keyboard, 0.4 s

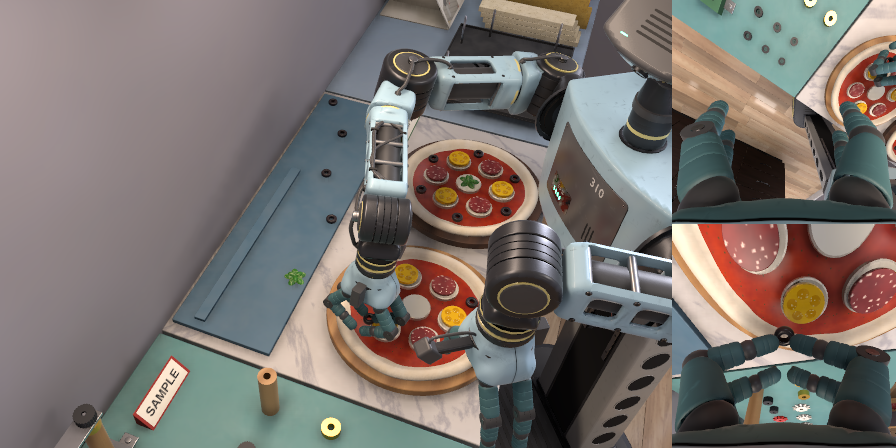R 58 905 614, -10 98 -15, 84 0 -54, 8, tips 19 -12 109, 19 13 109, -19 11 108, -19 -11 108. L 178 697 389, 0 100 0, -22 0 98, 112, tips 19 66 131, 19 -66 131, -19 -66 131, -19 66 131. Base. Camera 964, 1 73 68, 100 -2 0

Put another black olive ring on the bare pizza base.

R> d28 f19 s28 q4 x3
